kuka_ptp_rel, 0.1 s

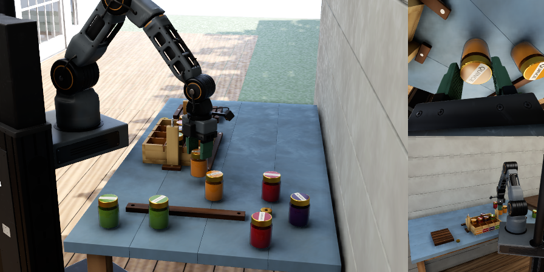R joints 73 32 108 0 40 -69, 188 -421 901, 0 0 -100, -7 -100 0, 47. Torso joints 513. Base. Camera -872 -1470 1492, 67 65 -34, 70 -71 1

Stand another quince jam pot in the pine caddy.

PTP_REL {A1 -1.58, A2 -2.75, A3 0.84, A4 0.01, A5 1.88, A6 1.97}
GRIP(38.8)
